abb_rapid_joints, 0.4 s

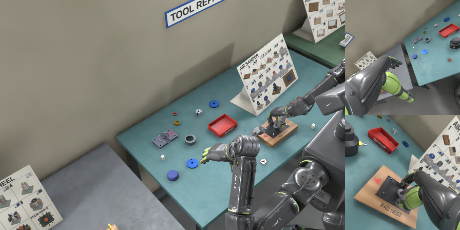R joints 93 63 -123 132 -151 66 -84, 402 -245 908, 0 -1 -100, 99 -12 0, 36, tips 15 21 124, 23 72 125, 6 72 125, -10 40 66, -21 39 59. L joints 103 88 -46 130 103 -106 44, 291 341 1248, 0 0 -100, -100 0 0, 96, tips 15 12 123, 21 -106 124, 4 -106 125, -13 -107 122, -28 -104 102. Torso joints 470. Base. Camera -196 959 2266, 55 -47 -69, -72 -69 -10
T_ROB_R: MoveAbsJ [92.6,63.3,-122.8,132.1,-151.3,66.1,-84.2], vmax, fine, tool0;
T_ROB_R: g_MoveTo 36.1;
T_ROB_R: Set_thumb [14.9,21.1,124.4];
T_ROB_R: Set_index [23.5,72.0,125.1];
T_ROB_R: Set_middle [6.3,72.4,125.1];
T_ROB_R: Set_ring [-9.7,40.3,65.8];
T_ROB_R: Set_little [-21.5,39.1,59.2];
T_ROB_L: MoveAbsJ [102.8,87.9,-46.0,130.2,102.5,-105.6,43.7], vmax, fine, tool0;
T_ROB_L: g_MoveTo 96.0;
T_ROB_L: Set_thumb [15.0,12.0,123.1];
T_ROB_L: Set_index [21.1,-105.7,124.2];
T_ROB_L: Set_middle [4.0,-106.2,125.3];
T_ROB_L: Set_ring [-12.6,-106.9,121.5];
T_ROB_L: Set_little [-28.2,-104.4,102.2];
Set_torso [470.2];
Set_base [0.0,0.0,0.0];

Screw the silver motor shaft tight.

T_ROB_R: MoveAbsJ [92.6,63.3,-122.8,132.0,-151.2,66.1,-84.0], vmax, fine, tool0;
T_ROB_R: g_MoveTo 24.0;
T_ROB_R: Set_thumb [15.0,27.9,124.4];
T_ROB_R: Set_index [23.5,66.1,125.1];
T_ROB_R: Set_middle [6.3,65.0,125.2];
T_ROB_R: Set_ring [-9.7,40.3,65.9];
T_ROB_R: Set_little [-21.2,39.2,59.2];
Set_base [-0.1,-0.1,0.0];
